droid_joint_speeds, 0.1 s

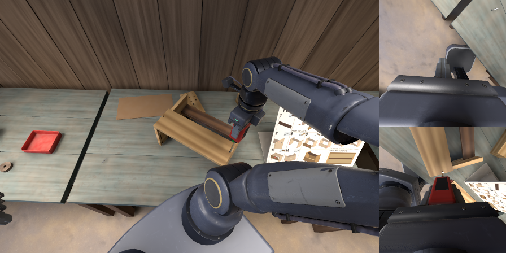R joints 18 -27 -13 130 -25 69 -30, 180 -366 342, -1 0 -100, 14 -99 -1, 42. L joints 3 12 -10 112 -22 53 0, 386 322 282, 1 0 -100, 0 -100 0, 0. Torso joints 590. Base. Head -38 56. Camera 27 -42 832, 44 -34 -83, -61 -79 0

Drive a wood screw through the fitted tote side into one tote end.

[0.00, 0.00, 0.00, 0.00, 0.00, 0.00, 0.00, 0.71, 0.00, 0.00, 0.00, 0.00, 0.00, 0.00, 0.00, 1.00, 0.000, 0.000, 0.000, 0.00, 0.00, 0.00]
